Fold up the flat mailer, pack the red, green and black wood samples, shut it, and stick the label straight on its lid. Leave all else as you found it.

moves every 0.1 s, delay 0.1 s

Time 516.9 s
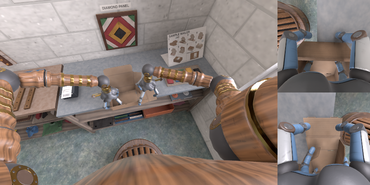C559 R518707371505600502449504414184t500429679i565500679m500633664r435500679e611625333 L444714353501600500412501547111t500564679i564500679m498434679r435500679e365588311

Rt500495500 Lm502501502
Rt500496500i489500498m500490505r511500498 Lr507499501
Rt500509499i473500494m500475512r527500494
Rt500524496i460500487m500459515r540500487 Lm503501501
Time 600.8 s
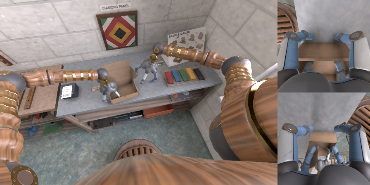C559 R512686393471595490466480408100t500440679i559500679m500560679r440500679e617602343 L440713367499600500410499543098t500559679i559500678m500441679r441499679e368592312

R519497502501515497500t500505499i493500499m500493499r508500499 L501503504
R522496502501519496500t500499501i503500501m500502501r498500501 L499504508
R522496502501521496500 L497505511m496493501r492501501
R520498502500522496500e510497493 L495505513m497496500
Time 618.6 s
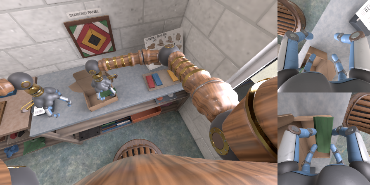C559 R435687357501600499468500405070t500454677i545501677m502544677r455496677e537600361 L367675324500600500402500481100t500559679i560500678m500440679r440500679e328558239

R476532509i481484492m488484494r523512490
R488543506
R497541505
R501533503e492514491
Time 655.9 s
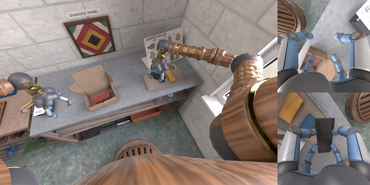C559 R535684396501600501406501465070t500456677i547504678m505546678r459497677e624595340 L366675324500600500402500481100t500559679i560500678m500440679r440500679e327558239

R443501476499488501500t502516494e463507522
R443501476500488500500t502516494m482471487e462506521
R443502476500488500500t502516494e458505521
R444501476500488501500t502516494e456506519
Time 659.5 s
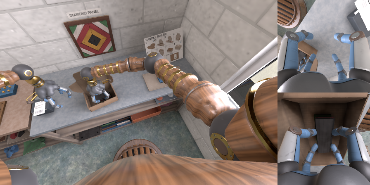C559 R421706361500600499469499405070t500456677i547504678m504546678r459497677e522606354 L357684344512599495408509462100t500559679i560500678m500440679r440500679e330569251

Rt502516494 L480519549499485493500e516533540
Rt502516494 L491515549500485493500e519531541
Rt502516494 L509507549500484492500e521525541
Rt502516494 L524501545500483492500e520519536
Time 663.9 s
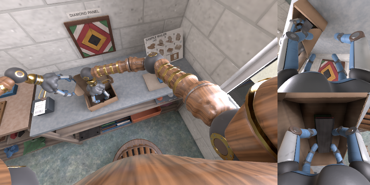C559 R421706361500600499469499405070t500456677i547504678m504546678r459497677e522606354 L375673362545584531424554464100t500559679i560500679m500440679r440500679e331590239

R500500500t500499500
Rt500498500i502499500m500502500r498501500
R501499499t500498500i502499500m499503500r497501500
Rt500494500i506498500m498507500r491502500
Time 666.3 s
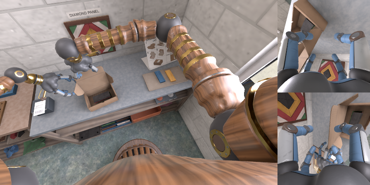C559 R412632377474583549465540415100t500440679i560500678m500559679r441500679e532568366 L375673362545584531424554464100t500559679i560500679m500440679r440500679e331590239

R488502524e492500498
R493501515e493500498 Le501502504
R498500506
hold
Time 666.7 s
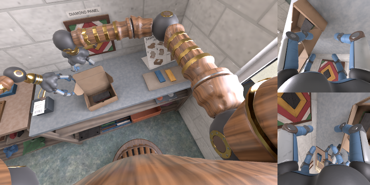C559 R406631388474582550465541416100t500440679i560500678m500559679r441500679e529567365 L375672362545584531424554464100t500559679i560500679m500440679r440500679e332590239

hold
hold
hold
R501499499
R502502498
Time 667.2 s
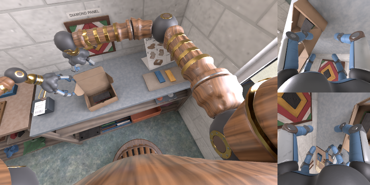C559 R406632388473582551465541416100t500440679i560500678m500559679r441500679e528568365 L375673362545584531424554464100t500559679i560500679m500440679r440500679e332590239

R505509495
R510512485500501500500
R518510470
R521507462e509504502
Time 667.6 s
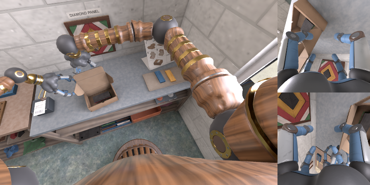C559 R408636385474582551464541416100t500440679i560500678m500559679r441500679e530570365 L375673362545584531424554464100t500559679i560500679m500440679r440500679e332590239

R520509463i501500501
R517510470
R513509477i502501501m502502500
R510509483m502502501
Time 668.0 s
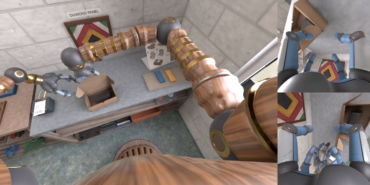C559 R415638372473582551464541416099t500440679i558499678m499558678r441500679e533572366 L375673362545584531424554464100t500559679i560500679m500440679r440500679e331590239

R508510486i503502501m503503501
R508511487i504502501
R507512488m503504501
R507514489i504502500m504504500
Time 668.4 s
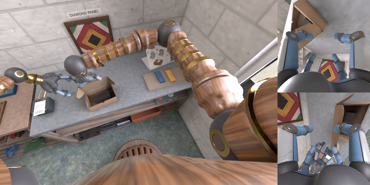C559 R419643364474582551464541416099t500440679i558499679m499558679r441500679e534575366 L375673362545584531424554464100t500559679i560500679m500440679r440500679e331590239

R507516490i504503500e499507499
R506517492
R505517493
R504518494i504501501m503503501
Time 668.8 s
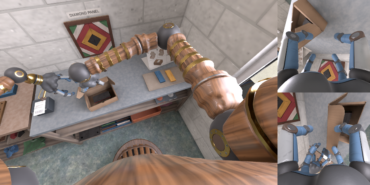C559 R421649361474582551464541416100t500440679i560500679m500560679r441500679e534578366 L375673362545584531424554464100t500559679i560500679m500440679r440500679e331590239

R503518496
R502517498
R501515501i503501500m502503501
R498511507
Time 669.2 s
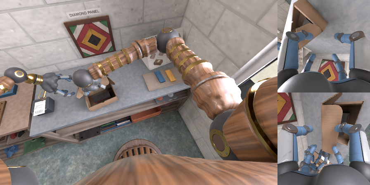C559 R421656359474582551464541416100t500440679i561500679m501560679r441500679e534582365 L375673362545584531424554464100t500559679i560500679m500440679r440500679e331590239

R495509512
R494507515i499500500m500502500
R493504516i497499500m500501500
R495498511m500501500e496495500
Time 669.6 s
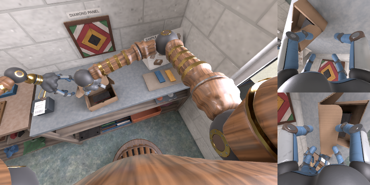C559 R419660364474582550464540416102t500440679i563501679m502561679r441500679e534584365 L374673362545584531424554464100t500559679i560500679m500440679r440500679e331590239

R499489503m500501500
R501480499
R501473501m499500500
R498470507
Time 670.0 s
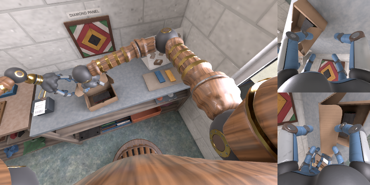C559 R418656366474582550464540416101t500440679i560500679m502561679r441500679e533581365 L375673362545584531424554464100t500559679i560500679m500440679r440500679e332590239

R494471513
R505479513498502500500
R529490507495504500500m499499500e524495505
R549499502492506500500e541502506
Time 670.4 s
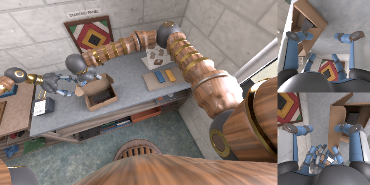C559 R416646370474582550464540416101t500440679i560500679m500561679r441500679e535575366 L375673362545584531424554464100t500559679i560500679m500440679r440500679e331590239

R557501500491507501500m500499500e550505505
R558503502490508501500e551508502
R555505504488509501500e551510499
R550507509486510501500
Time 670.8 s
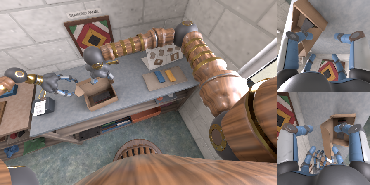C559 R440646372478588541454528416101t500440679i559500679m500560679r441500679e556577368 L375673362545584531424554464100t500559679i560500679m500440679r440500679e331590239

R545510516483511502500
R539514524480513504500
R533517530478514506500
R527520535477515508500
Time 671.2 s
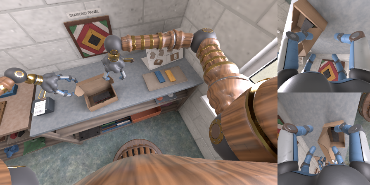C559 R459650378480596521440505420100t500440679i560500679m500560679r441500679e578584365 L374673362545584531424554464100t500559679i560500679m500440679r440500679e331590239

R520522539477515511500e519531487
R511524536479513512500
R500523530483511512500
R487522521487509511500
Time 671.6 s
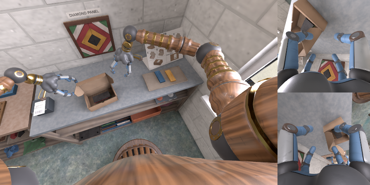C559 R467660393467594493426470439100t500440679i560500679m500560679r441500679e587598359 L374673362545584531424554464100t500559679i560500679m500440679r440500679e331590238

R476521513490507509500
R469518505494505507500
R466514500497504505500e471511501
R470510497498503503500e474505502
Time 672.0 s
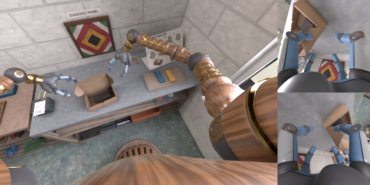C559 R457669400453586481426450455100t500440679i560500679m500560679r441500679e579609357 L374673362545584531424554464100t500559679i560500679m500440679r440500679e331590238

R478507496499501502500e480504501
R488504497
R495500498501500501500
hold
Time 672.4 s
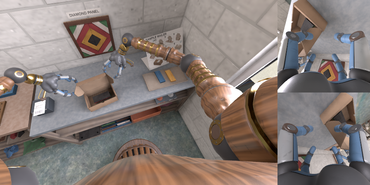C559 R447673399450584480427446458100t500440679i560500679m500560679r441500679e571611357 L374673362545584531424554464100t500559679i560500679m500440679r440500679e331590238

hold
hold
hold
R500499500 L500499499
R499499500500499500500 L501499498500499500500
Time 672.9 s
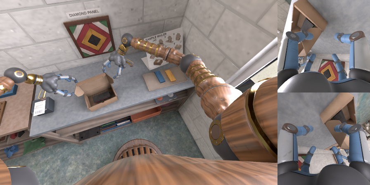C559 R446673399449584481427446458100t500440679i560500679m500560679r441500679e571611357 L374673362545584531424554464100t500559679i560500679m500440679r440500679e331590238

R497500494 L508499497
R495500486 L516500497e500499503
R494500484 L518500497501500500500e500499504
R494500485501500501500 L517500497
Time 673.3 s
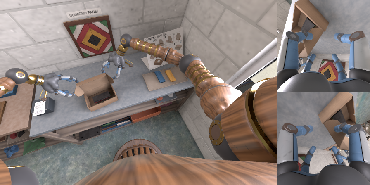C559 R444673397449584480427446457100t500440679i560500679m500560679r441500679e570612357 L377673361545584531424554463100t500559679i560500679m500440679r440500679e331590238

R493501487 L516500499501500501500
R492501488501501501500 L517500501501500501500
R491501490 L514500503501499501500i501499500
R492501490502500501500 L513500502502499501500
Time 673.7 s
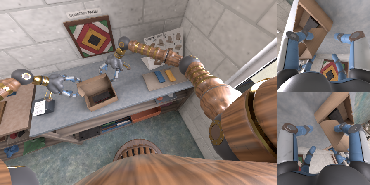C559 R441673392449584481428446457100t500440679i559500679m500560679r441500679e570613356 L384674361544584532424554464100t500559679i559501679m500440679r440500679e331590239

R498502487505499502500e505503497 L512502495504500502500
R506504483507499503500e517508493 L513505486507501504500
R510507482508501504500e522513489 L512507483508500505500i500498500
R510510483508502504500 L510509483508498505500
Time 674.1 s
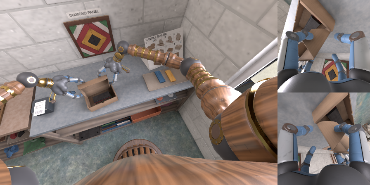C559 R440675386447584486429447453100t500440679i559499679m500560679r441500679e574616354 L389675359541583537422553468100t500559679i560501679m500440679r440500679e331591235

R511512487508502504500i501502499 L506511484508497504500m501501500
R512514490508502504500 L502514485507497504500
R514515492508503504500m501499500 L499516484507497505500
R516516494509503504500i501501500 L498516484508497506500i501499501
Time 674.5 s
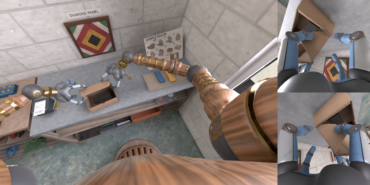C559 R443680382441581499431449448101t500440679i560500678m499560679r441500679e583623348 L390680354534581548419552471101t500559679i560500679m499439679r440500679e332596225

R517517495509503504500 L496516484508497506500m502502500
R516516496509503503500i501500501 L496516485508497506500
R513515495507502502500i500499501m502498500 L498516487506498505500i499501500
R509515494505501502500 L500515490504499503500m503503499
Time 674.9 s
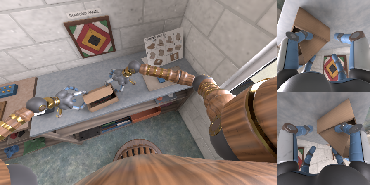C559 R450687380437577512431452445101t500440679i561501678m499561679r441500679e593632338 L388688348525577559416548473101t500559679i561499679m499439679r440500679e337606211

R506516495 L501516492502499502500
R505515495m502498500 L503515493
R503509496m502498500 L503508496m503503500
Rm502498500 Lm503504500
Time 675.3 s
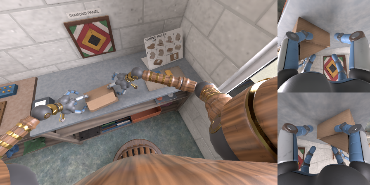C559 R452694378436575516432453444101t500440679i560500679m500560679r441500679e596637332 L388694344522575563416547474101t500559679i560500679m500439679r440500679e342613205

Rm502498500
hold
R502497499 L500498499
R503489500e502493506 L497491497
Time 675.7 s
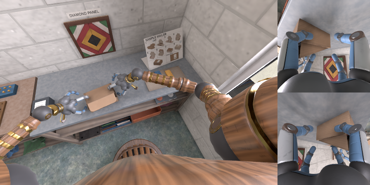C559 R452695378436575516432453444100t500440679i560500679m500560679r441500679e596638332 L388695344522575563416547474100t500559679i560500679m501440679r440500679e342613204

R504478502e504489509 L493483495
R506466502m499500500e506485511 L487479492m501502499
R508459502500501499500m498501500 L483481490500501500500
R504455500500502498500 L487489491498507501500m500501500
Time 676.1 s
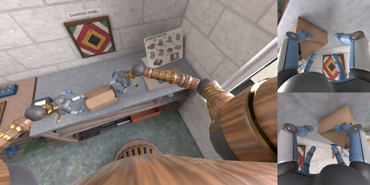C559 R454684379436575516431454444099t500440679i560500679m501559679r441500679e598633334 L384688341522575562415547474098t500559679i560500679m502442678r440500679e340607202

R498456495498505495500 L492498494496513502500m499498500
R493462490495511488500 L493502496495515502500m498498501
R489470486493517482500 L492503496495516502500
R486476483491520480500e440469539 L493503497496516503500m499499500e488457539
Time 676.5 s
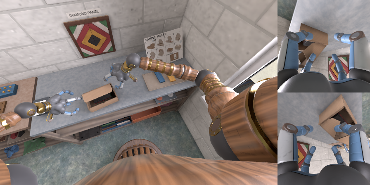C559 R453666377449584520419461456100t500440679i560500679m500559679r441500679e594625343 L379688339531579553411543488099t500559679i560500679m500441679r440500679e331586211

R486479483490522480500 L495503497496515503500e494476529
R483484480488522481500 L499504497496515503500e498494523
R479490477486521482500 L502504499496515504500
R471500473485520483500 L506506501496515504500
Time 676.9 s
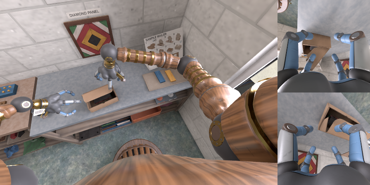C559 R449660370477596517403480486100t500440679i560500679m500559679r441500679e567613357 L378690337537583542408540504099t500559679i560500679m500441679r440500679e328574223

R464510470484519485500e426482503 L508508503496514504500
R463515471485518488500e436483499 L509508504497512503500
R467514475488515491500e446493492 L509507505498511503500
R476511479490511494500e460502489 L510506504498509503500
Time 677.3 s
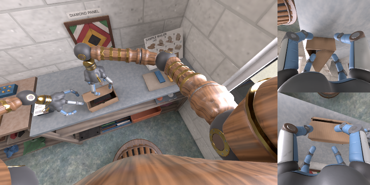C559 R433664356505600494402506520100t500440679i560500679m500559679r441500679e537606358 L381694338541587528409535523099t500559679i560500679m500441679r440500679e329576233

R484507485493508497500e473503491 L509504503499507503500
R492504492496505499500 L508503502499506502500
L506502501499504501500
L503501500
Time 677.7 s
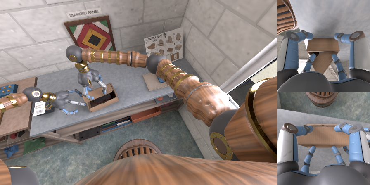C559 R427667350509598484405513529100t500440679i560500679m500559679r441500679e525607355 L384696340541589522411533533099t500559679i560500679m500441679r440500679e329577240

hold
hold
L501499499
hold
hold
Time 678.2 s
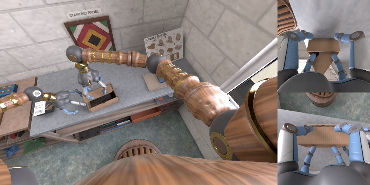C559 R427667350508598484405513529100t500440679i560500679m500559679r441500679e525607355 L385697340541589521411533533099t500559679i560500679m500441679r440500679e329577241

hold
R502499500
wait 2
R501497501498500499500e493493501 L504503501500501501500
R500495503496501498500e490487503 L506506502500502501500
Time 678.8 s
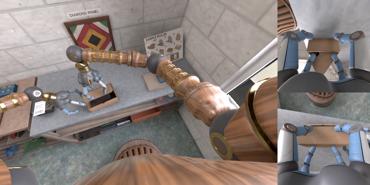C559 R427667350508598484405513529100t500440679i560500679m500559679r441500679e525607355 L385697340541589521411533533099t500559679i560500679m500441679r440500679e329577241

R499503502496501498500e492488502 L505507502
R501512500500500500500 L503506501
R503515497508500504500 L502504499
R505514493515500508500 L502503498
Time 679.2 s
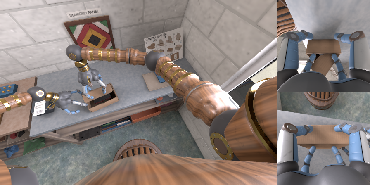C559 R427669351511597480406516529100t500440679i560500679m500559679r441500679e523604355 L386700341540589520412532534099t500559679i560500679m500441679r440500679e330579243

R507515489518500509500e524509503 L502502498500500500500
R508518488517500509500
R506519491515500508500i499500500 Lr502501501
R503518494514500507500 Lm501499501r503500501
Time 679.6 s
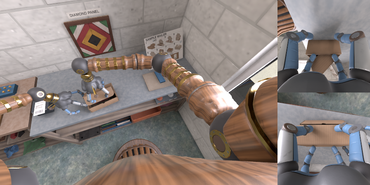C559 R428676349498600505405497531100t500440679i561500679m500559679r441500679e533609357 L386701341541589521412532534099t500559679i560500679m499441678r438500679e330580243

R501516499511500506500
R499513503507500504500i498501500e504513494 Lm501499501
R497510508e498510494 Lr503501500
R496508510499500499500
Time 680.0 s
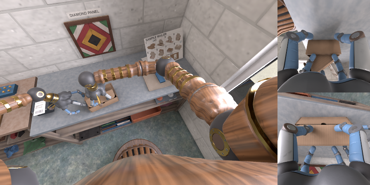C559 R428683349489597521406483529100t500440679i561499679m500559679r441500679e538614355 L385700341541589522412532535099t500559679i560500679m500441679r439500679e330581243

R496506510497500498500i497502499 Lr504501500
R497506508498501499500 Lm501498500
R500507503500501500500m501500500
R502508499502500501500
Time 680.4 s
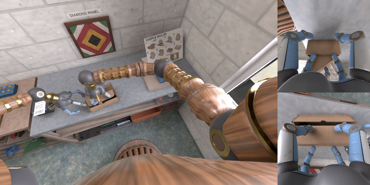C559 R426687353491598518406486530100t500440679i561499679m499560679r440500679e536615354 L386701341541588522412533535099t500559679i560500679m500441679r439500679e330581243

R503508497500500500500t500501500 Lr504501499
R503507496497500499500i496503500
R504506495497500499500t500502500
R504506494497500499500m502499500 Lr502501500
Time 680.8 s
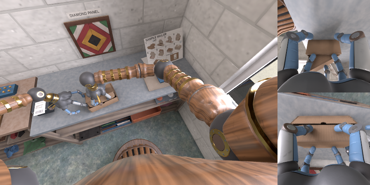C559 R426689352491598518406486530102t500439679i561499679m499561679r439501679e536617353 L385701341541589521412533535100t500559679i560500679m500440679r441500679e330581243

R504505495i496503499
Rm503497500
R502501497499500499500m504497500r502497501 Lr501501501
Rm504496500r503496501
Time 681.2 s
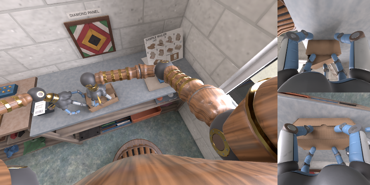C559 R427691351491598517405487530102t500441679i559501679m498562679r439502679e537618353 L386701341541589521412533535100t500559679i560500679m500440679r442500678e330581243

Rt500500499m505495499 Lr500501501
R503504498497500499500t500499500i498501500r503496500 L502501499
R503508498495499498500r503495499 Lm501499501
R503509497495499497500m504496499r503495499 Lr499501501
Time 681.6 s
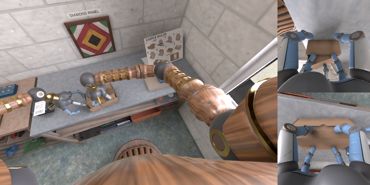C559 R427691351492598516405488530101t500440679i559501679m500561679r439502680e536618353 L386701341541589521412533535100t500559679i560500679m500440679r442500679e330581243

R503507496495500497500 Lr499501500
R503506497495500498500t500501500m503496500
R502505497495500498500i499500499 Lr498501500
R502505498495500497500m500497501r502499500
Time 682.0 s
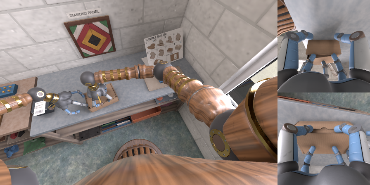C559 R428694350495599509405493529099t500440679i559501679m502559678r441498679e535619352 L386701341541589521412533535100t500559679i560500679m500440679r442500679e330581243

R501503500495500497500m500498500r501500500
R496498510495500498500i502499501m499498500r500502500e486492502
R491495519496500498500m499499500r498502500e482487503 Lr498501501
R493498515m498502500r498502500
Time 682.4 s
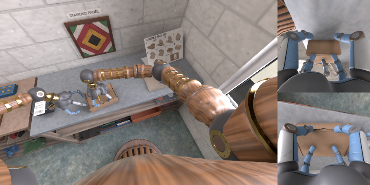C559 R427695351499600502405498530097t500440679i559500678m503557678r442498679e532618352 L386701341541589521412533535100t500559679i560500679m499440679r441500679e330581243

R498502505
R501503501500501500500i497504499m499503500 Lm499501500
R501502500i497505499 L502499499m499501499r501500500
Ri496506499m499502501 L500496498
